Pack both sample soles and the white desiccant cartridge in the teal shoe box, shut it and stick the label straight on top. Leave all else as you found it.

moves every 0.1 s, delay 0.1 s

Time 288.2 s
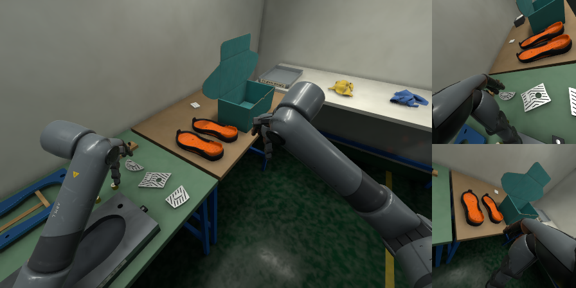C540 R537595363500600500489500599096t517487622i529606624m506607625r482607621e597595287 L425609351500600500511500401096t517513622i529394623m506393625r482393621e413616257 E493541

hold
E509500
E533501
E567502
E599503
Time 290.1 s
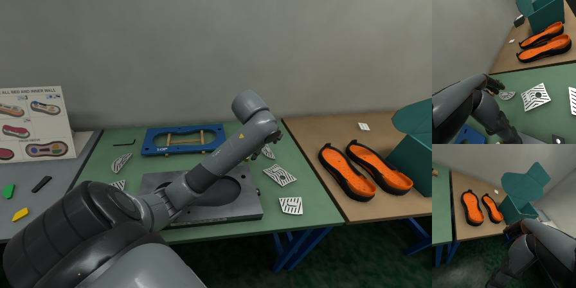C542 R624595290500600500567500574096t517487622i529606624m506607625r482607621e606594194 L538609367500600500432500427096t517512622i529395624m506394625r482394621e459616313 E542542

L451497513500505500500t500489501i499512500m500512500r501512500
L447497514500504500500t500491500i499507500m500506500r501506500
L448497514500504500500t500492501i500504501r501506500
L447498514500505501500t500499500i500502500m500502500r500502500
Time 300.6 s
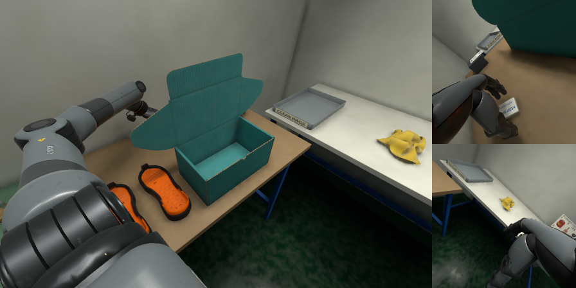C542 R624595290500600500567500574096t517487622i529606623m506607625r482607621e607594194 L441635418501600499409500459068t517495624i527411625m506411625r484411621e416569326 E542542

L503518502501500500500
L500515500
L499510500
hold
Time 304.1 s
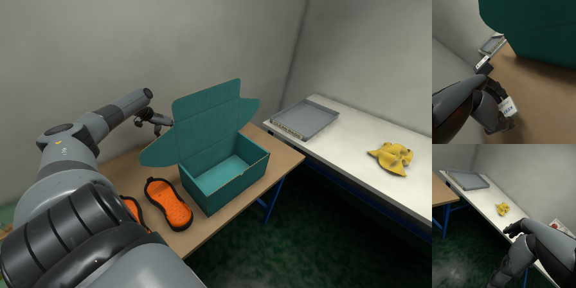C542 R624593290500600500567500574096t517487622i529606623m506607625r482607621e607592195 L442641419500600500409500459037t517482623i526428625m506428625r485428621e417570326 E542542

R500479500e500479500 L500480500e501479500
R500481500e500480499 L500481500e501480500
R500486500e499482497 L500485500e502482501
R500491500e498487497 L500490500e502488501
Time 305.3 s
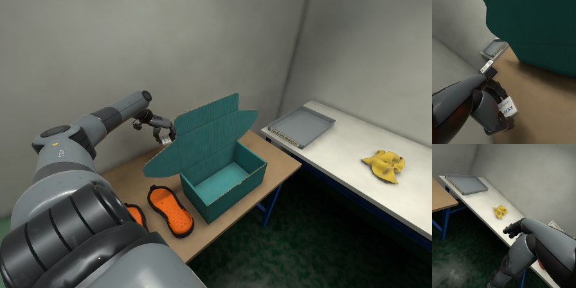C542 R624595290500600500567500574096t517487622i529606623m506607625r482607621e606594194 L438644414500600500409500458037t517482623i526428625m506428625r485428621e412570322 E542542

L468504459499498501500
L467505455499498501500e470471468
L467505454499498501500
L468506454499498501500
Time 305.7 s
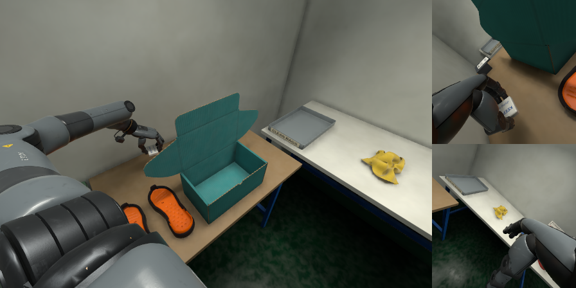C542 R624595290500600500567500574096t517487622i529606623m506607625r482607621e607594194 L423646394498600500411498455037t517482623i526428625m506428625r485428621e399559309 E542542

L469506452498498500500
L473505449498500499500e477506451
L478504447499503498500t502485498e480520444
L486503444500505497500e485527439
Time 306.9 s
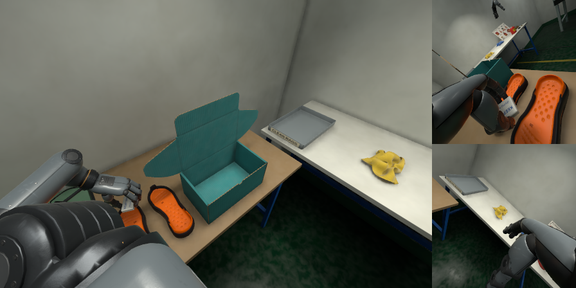C542 R624595290500600500567500574096t517487622i529606623m506607625r482607621e607594195 L426646330517598501402517489037t517482624i526428625m506428625r485429621e399587245 E542542

L544494468501510493500t501486498e536536475
L550491486t501484497i500508498e530531488
L554488503499501498500m500505498e518522502
L552486519499497500500e507516515
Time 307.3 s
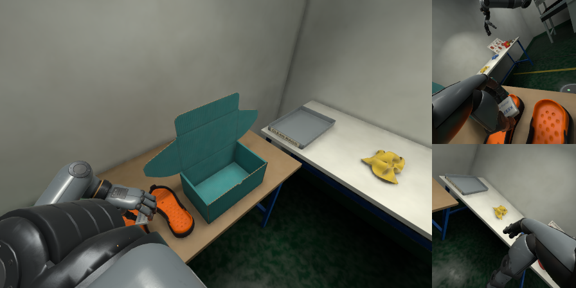C542 R624595290500600500567500574096t517487622i529606623m506607625r482607621e607594195 L449641324523597500403523497037t517482624i526428624m506428624r485429621e410599239 E542542

L548486529500493502500i500509499
L544486534500491503500t501483497
L543486536500490503500t501482497m500506499r500502499
L544487536500489503500
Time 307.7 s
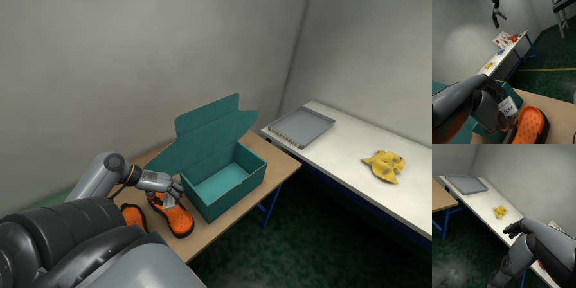C542 R624595290500600500567500574096t517487622i529606623m506607625r482607621e607594194 L468636339518598502403518483037t517482624i526428625m506428625r485429621e411606251 E542542

L546489534500488503500t501484497
L548492533500487503500
L550494531500486504500t500486497i500508498m500505498r500501500e517518542
L551497528499485504500e523518542
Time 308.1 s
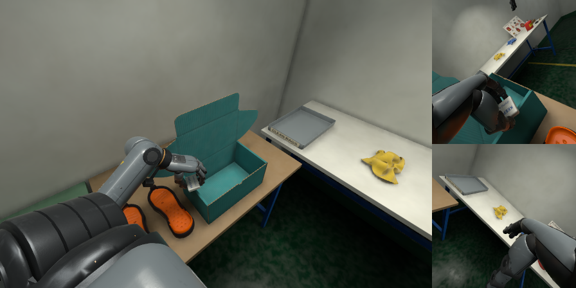C542 R624595290500600500567500574096t517487622i529606623m506607625r482607621e607594194 L485633351512599503406513467037t517482624i526428625m506428625r485429621e415612269 E542542

L552499526499484504500t500487498i500507499e528517541
L554502524499483504500t501485498i500507499e534516539
L554504522499482504500t502483497i500508498e539514537
L553505520498483504500e543512534
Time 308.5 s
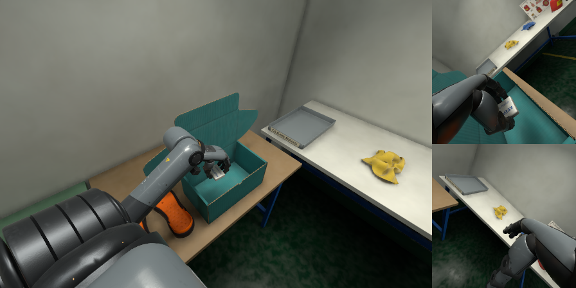C542 R624595290500600500567500574096t517487622i529606623m506607625r482607621e607594194 L507633361505600502417506445037t517482624i526428625m506428624r485428621e429619286 E542542

L549505518498484504500t502484497
L539505515499487503500
L527504510500491502500
L514502504500495501500t501483497
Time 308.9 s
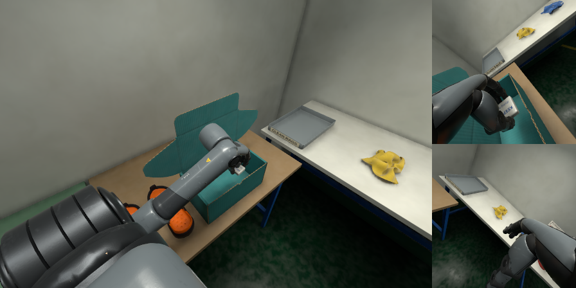C542 R624595290500600500567500574096t517487622i529606623m506607625r482607621e607594194 L523635367500600500428500430037t517482624i526428624m506428624r485428621e443621296 E542542

Li500509499
L500500500m500506499
hold
hold
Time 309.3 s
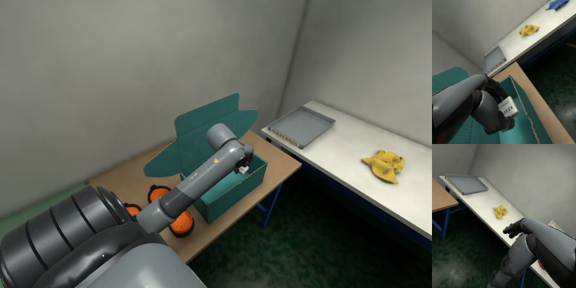C542 R624595290500600500567500574096t517487622i529606623m506607625r482607621e607594194 L525635368500600500430500429037t517482624i526428625m506428625r485428621e445622297 E542542

Lt501485497i500508498m500505498
L502506502t501486498
L505516505t501487498i500507498
L508529507
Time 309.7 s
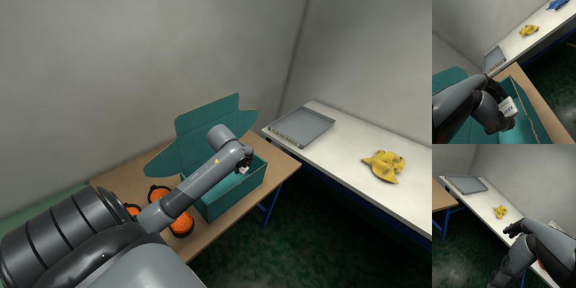C542 R624595290500600500567500574096t517487622i529606623m506607625r482607621e607594195 L526638369500600500430500429037t517482624i526428625m506428624r485428621e446622297 E542542

L509539508t501485498i500508499
L507546505t501483497
L503549502
L500547499i500509498
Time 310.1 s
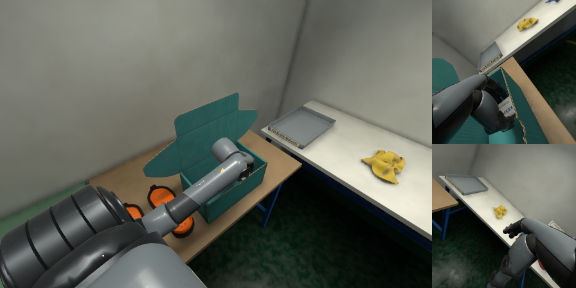C542 R624595290500600500567500574096t517487622i529606623m506607625r482607621e607594194 L528657371500600500430500429037t517482624i526428625m506428624r485428621e447623294 E542542

L499543498t501485497i500508498
L500535498i500508498
L500525499t501486498
L500518500t501485498
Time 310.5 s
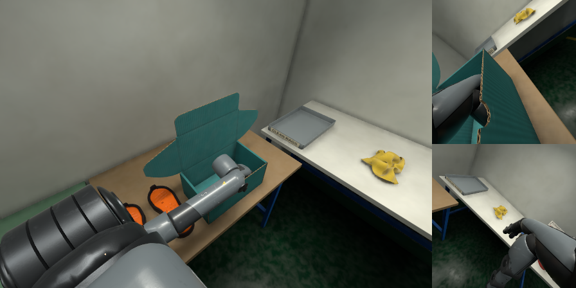C542 R624595290500600500567500574096t517487622i529606623m506607625r482607621e607594194 L529672371500600500430500429037t517482624i526428625m506428624r485428621e448624291 E542542

L500515500t501484497
L500510500
hold
hold
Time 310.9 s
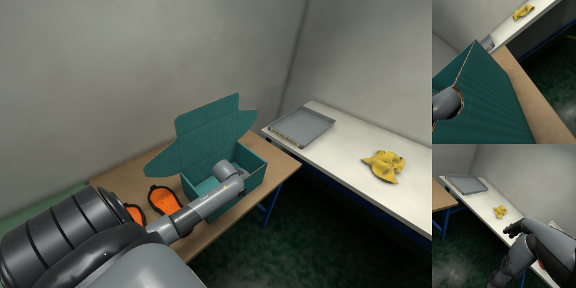C542 R624595290500600500567500574096t517487622i529606623m506607625r482607621e607594194 L529676371500600500430500429037t517482624i526428625m506428624r485428621e449624290 E542542

hold
Lt501492499i500504499m500503499r500501500
Lt500501500i500501500m500501500r500501500
Li500499500m500499500r500499500
Lt500501500i500498500m500498500r500498500
Lt500501500i500497500m500497500r500497500
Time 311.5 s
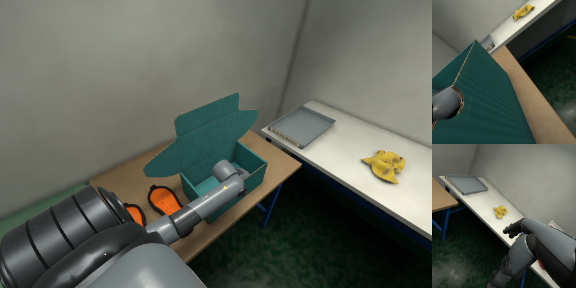C542 R624595290500600500567500574096t517487622i529606623m506607625r482607621e607594194 L529676371500600500430500429041t517484624i526427625m506427624r485427621e448624290 E542542

Lt500502500i500497500m500497500r500496500
Lt500507500i501492500m500491500r499490500
Li501491500m500491500r499490500
hold
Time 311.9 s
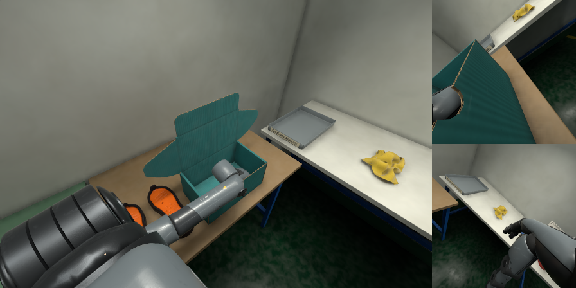C542 R624595290500600500567500574096t517487622i529606623m506607625r482607621e607594194 L529676371500600500430500429053t517489624i527419625m506419624r484419621e448624290 E542542

hold
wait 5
L500499500
L500492499
L501479499
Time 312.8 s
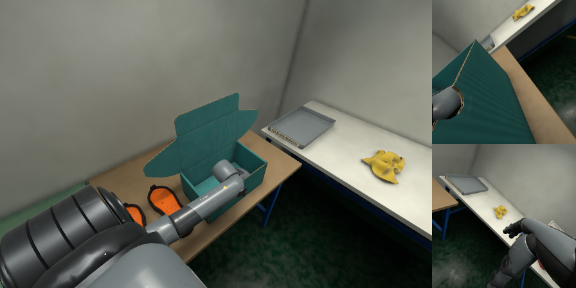C542 R624595290500600500567500574096t517487622i529606623m506607625r482607621e607594194 L529676371500600500430500429058t517491624i527416625m506416624r484416621e448624290 E542542

L501465499
L501453499
L501447498
L502444498
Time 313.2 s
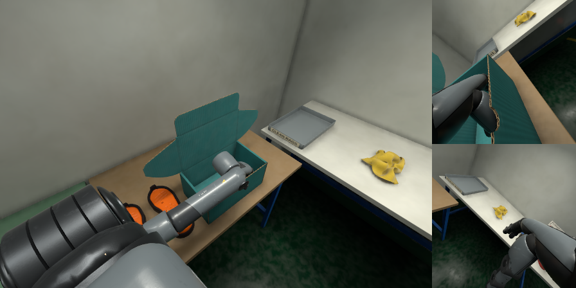C542 R624595290500600500567500574096t517487622i529606623m506607625r482607621e607594194 L529660370501600501430501429058t517491624i527416625m506416624r484416621e447623293 E542542

L501445496500502501500
L497447492500505501500
L491459486499510500500
L484475479499515500500
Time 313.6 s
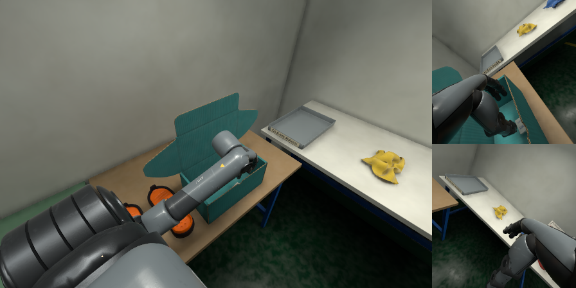C542 R624595290500600500567500574096t517487622i529606623m506607625r482607621e607594194 L528637367500600501426501433058t517491624i527416625m506416624r484416621e445621298 E542542

L480488474499519500500
L478495473499520500500
L478497474499520500500
L479497474499520501500
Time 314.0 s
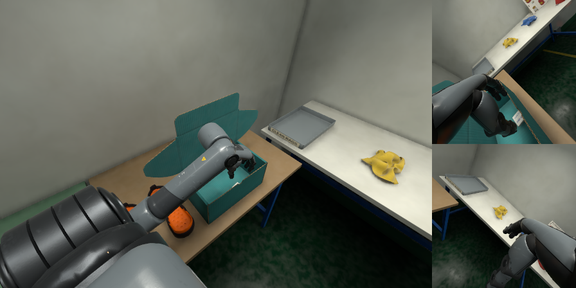C542 R624595290500600500567500574096t517487622i529606623m506607625r482607621e607594195 L520632357500600501411501455058t517491624i527416625m506416624r484416621e434619293 E542542

L479497474499520501500
L479497474499520500500e480494486
L480497475499518500500
L483498479499515500500
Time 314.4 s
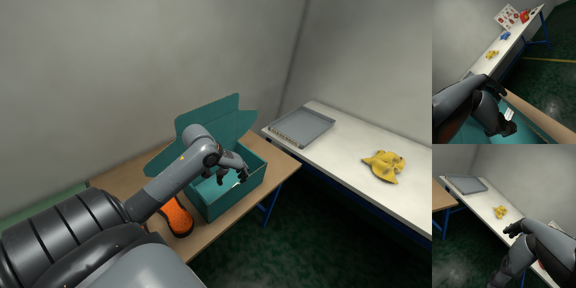C542 R624595290500600500567500574096t517487622i529606623m506607625r482607621e607594194 L511630346500600501402500482058t517491624i527416625m506416624r484416621e425616288 E542542

L488499486499511500500
L495500493
hold
hold
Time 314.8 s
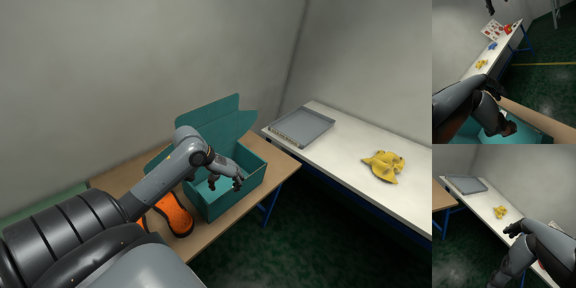C542 R624595290500600500567500574096t517487622i529606623m506607625r482607621e607594194 L507630341500600500400500495058t517491624i527416625m506416624r484416621e422615286 E542542

hold
B502500496
B508500485
L500500501 B517500469
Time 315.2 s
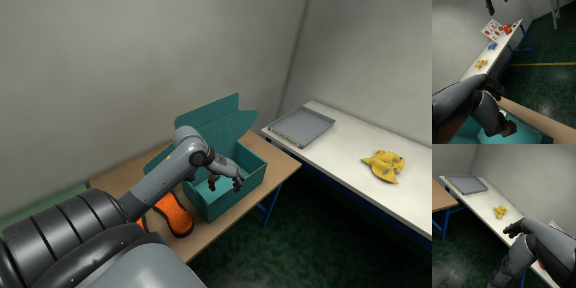C542 R624595290500600500567500574096t517487622i529606623m506607625r482607621e608594194 L507630341500600500400500495058t517491624i527416625m506416624r484416621e424615288 E542542

R503502500 L503501502 B525499452
B532498439
R504502500 B537498431
B539497429
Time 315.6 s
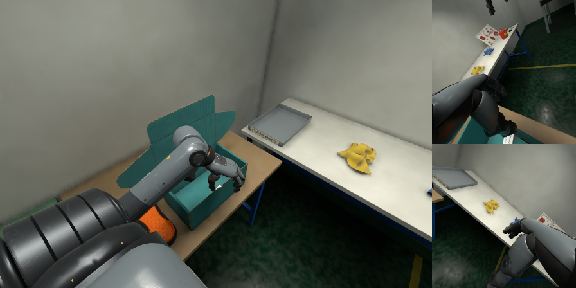C542 R625595289500600500567500574096t517487622i529606623m506607625r482607621e608594192 L507630341500600500400500495058t517491624i527416625m506416624r484416621e426615289 E542542

L501499499 B539497429
B537497432
B533498442
L499500499 B526499454
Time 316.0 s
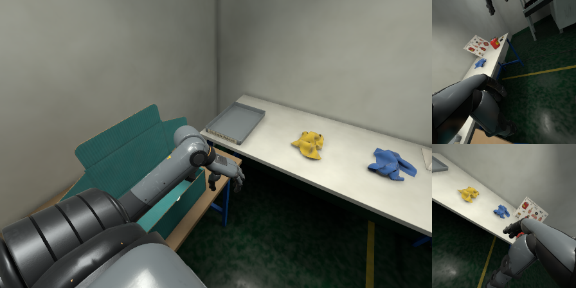C542 R624595289500600500567500574096t517487622i529606623m506607625r482607621e607594192 L507630341500600500400500495058t517491624i527416625m506416624r484416621e425615289 E542542

R499499499 B519499468
R497498499 B510499483
L496499499 B506500495
R497498500 L496499499 B511500502
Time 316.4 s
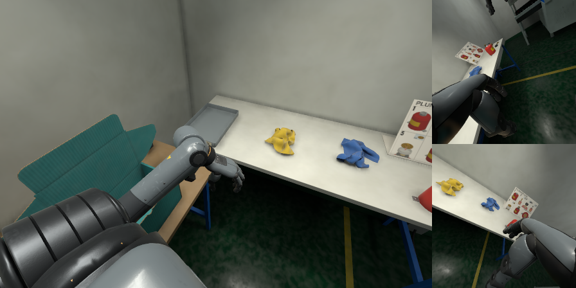C542 R624595289500600500567501574096t517487622i529606623m506607625r482607621e606594194 L507630341500600500400500495058t517491624i527416625m506416624r484416621e422615286 E542542

B522500502
B534500500
B544500500
B553500500
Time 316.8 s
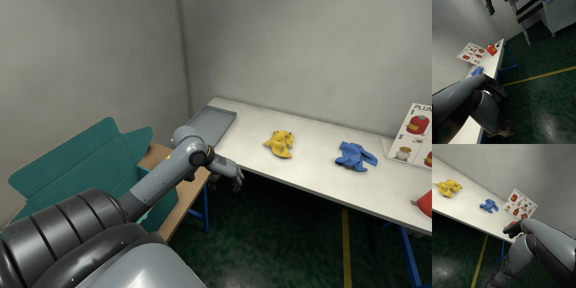C542 R625595290500600500567500574096t517487622i529606623m506607625r482607621e607594195 L507630341500600500400500495058t517491624i527416625m506416624r484416621e423615287 E542542

R501501501 B559500501
B564500501
B566500501
B567500500
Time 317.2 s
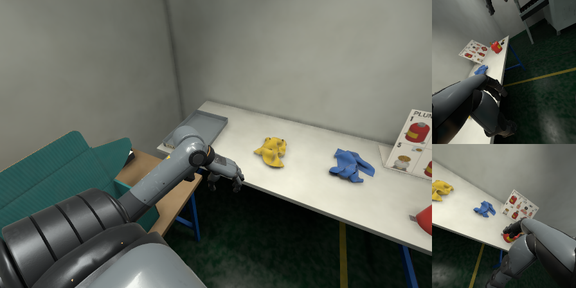C542 R624595290500600500567500574096t517487622i529606623m506607625r482607621e607594195 L507630341500600500400500495058t517491624i527416625m506416624r484416621e423615287 E542542

B565500500
B562500500
B556500500
B548500500
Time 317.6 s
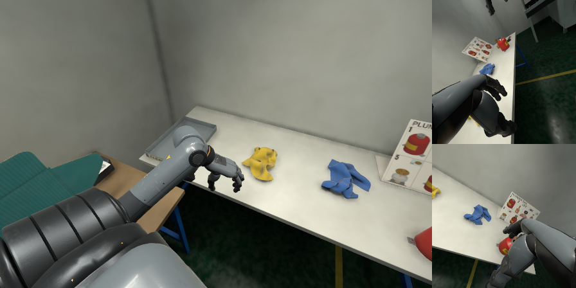C542 R624595290500600499567501574096t517487622i529606623m506607625r482607621e608594196 L507630341500600500400500495058t517491624i527416625m506416624r484416621e423615288 E542542

B539500500
B528500500
B517500500
B506500501
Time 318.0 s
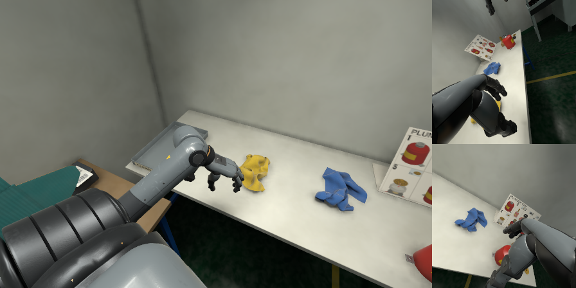C542 R624595289500600499567501574096t517487622i529606623m506607625r482607621e606594194 L506630340500600500400500495058t517491624i527416625m506416624r484416621e422615286 E542542

B500500504
B499500509
B500500516
B500500522
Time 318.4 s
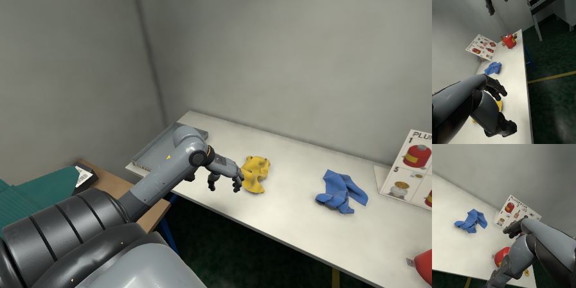C542 R624595290500600500567500574096t517487622i529606623m506607625r482607621e607594196 L507630341500600500400500495058t517491624i527416625m506416624r484416621e422615287 E542542

B500500528
R499500501 B500500534
L498499499 B500500539
B500500544
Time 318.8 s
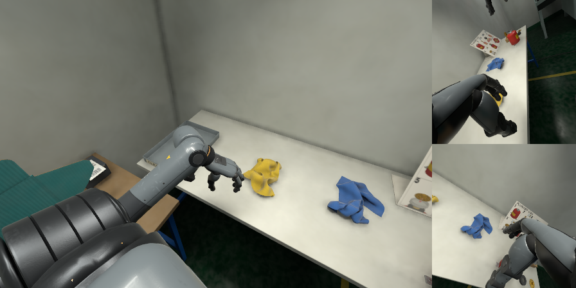C542 R624595290500600500567500574096t517487622i529606623m506607625r482607621e607594196 L507630341500600500400500495058t517491624i527416625m506416624r484416621e421615285 E542542

B500500549
B500500554
R500500501 B500500558
L499500500 B500500563
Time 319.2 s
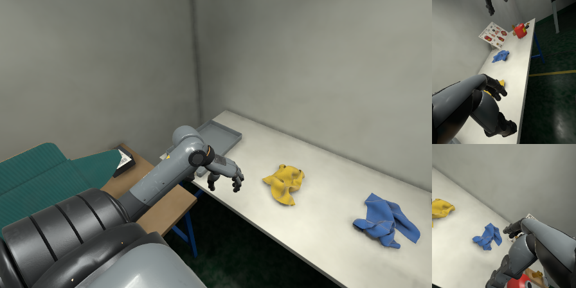C542 R624595290500600500567500574096t517487622i529606623m506607625r482607621e607594197 L507630341500600500400500495058t517491624i527416625m506416624r484416621e420615285 E542542

B500500567
B500500571
B500500575
R500500501 B500500578
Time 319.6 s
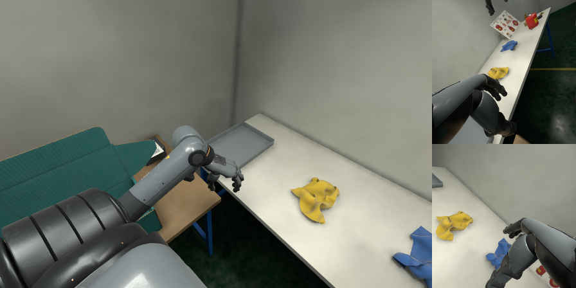C542 R624595290500600500567500574096t517487622i529606623m506607625r482607621e608594198 L507630341500600500400500495058t517491624i527416625m506416624r484416621e420615284 E542542

B500500581
L499500500 B500500583
B500500585
B500500586
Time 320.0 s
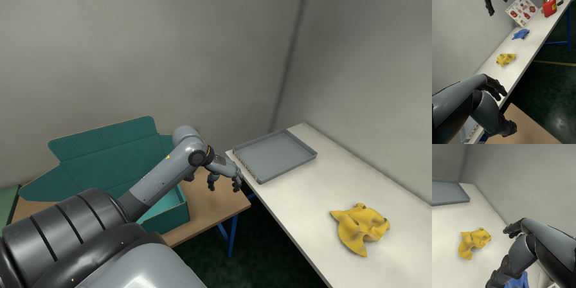C542 R624595290500600500567500574096t517487622i529606623m506607625r482607621e608594199 L506630341500600500400500495058t517491624i527416625m506416624r484416621e420615284 E542542

B500500587
B500500587
B500500588
B500500588
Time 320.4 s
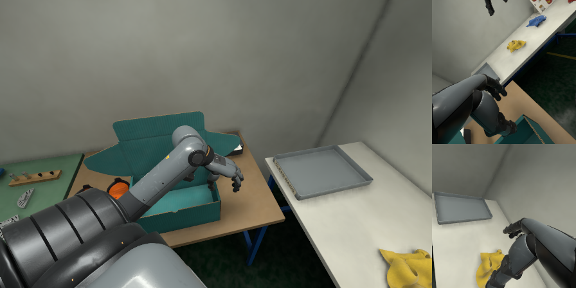C542 R624595290500600500567500574096t517487622i529606623m506607625r482607621e608594199 L506630341500600500400500495058t517491624i527416625m506416624r484416621e420615284 E542542

B500500587
B500500586
B500500585
B500500583
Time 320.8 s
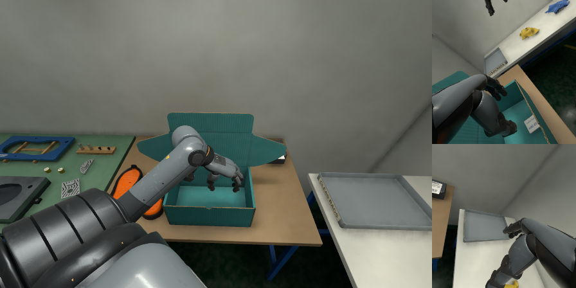C542 R624595290500600500567500574096t517487622i529606623m506607625r482607621e608594199 L506630341500600500400500495058t517491624i527416625m506416624r484416621e420615284 E542542

B500500580
B500500578
B500500575
B500500571
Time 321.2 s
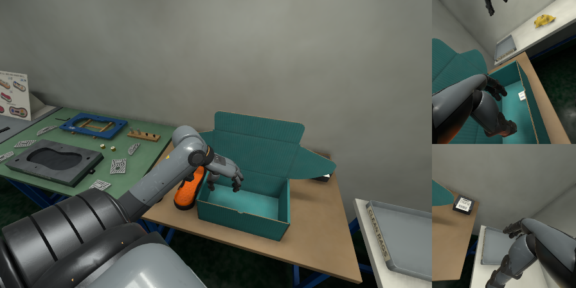C542 R624595290500600500567500574096t517487622i529606623m506607625r482607621e607594195 L506630341500600500400500495058t517491624i527416625m506416624r484416621e422615286 E542542

R500500499 B500500567
B500500563
B500500558
B500500553
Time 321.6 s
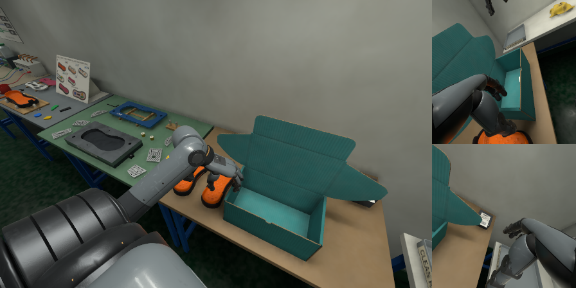C542 R624595290500600500567500574096t517487622i529606623m506607625r482607621e607594197 L506630341500600500400500495058t517491624i527416625m506416624r484416621e421615284 E542542

L501500500 B500500548
B500500544
R500500499 B500500538
B500500533
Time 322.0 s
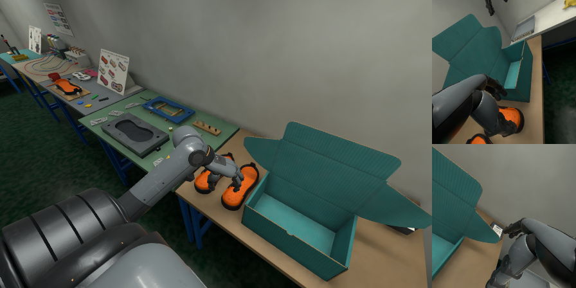C542 R624595290500600500567500574096t517487622i529606623m506607625r482607621e607594196 L507630341500600500400500495058t517491624i527416625m506416624r484416621e421615285 E542542

B500500527
R501500499 B500500521
L501500499 B500500515
R501500499 B500500509
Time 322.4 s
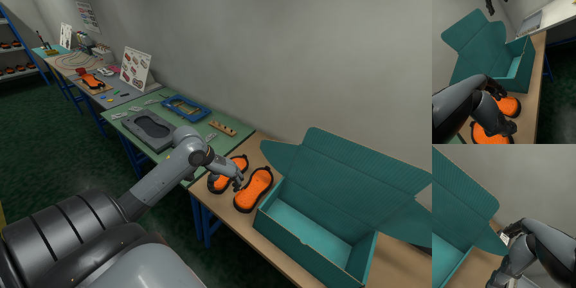C542 R624595290500600500567500574096t517487622i529606623m506607625r482607621e607594194 L507630341500600500400500495058t517491624i527416625m506416624r484416621e422615286 E542542

hold
hold
B500500500
E490502
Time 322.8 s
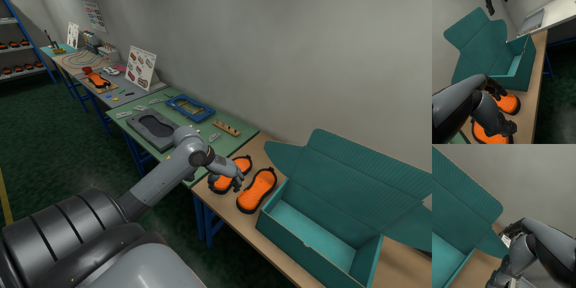C542 R624595290500600500567500574096t517487622i529606623m506607625r482607621e607594194 L507630341500600500400500495058t517491624i527416625m506416624r484416621e422615286 E542542

E465508
E432516
E401524
E382528
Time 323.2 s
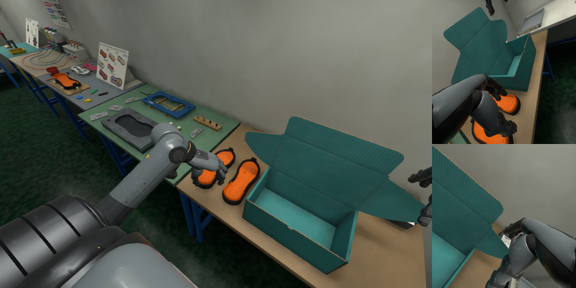C545 R608594317500600500549500587096t517487622i529606623m506607625r482607621e612593220 L482629340500600500404500472058t517491624i527416625m506416624r484416621e411614268 E529545

E381528
E398524
E432516
hold
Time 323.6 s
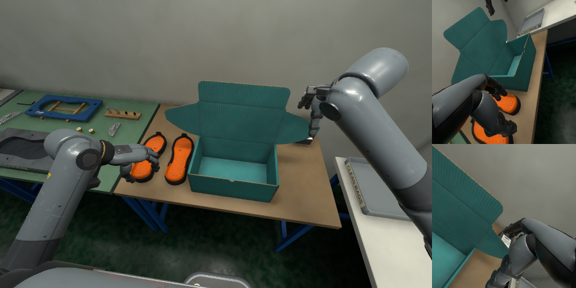C551 R559592357500600500506500600096t517487622i529606623m506607625r482607621e605591272 L435627322500600500426500433058t517491624i527416625m506416624r484416621e404612227 E503551

hold
hold
hold
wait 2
R506507494500498500500t500501500i500499500m500499500r500499500 L502505509501506500500m500499500
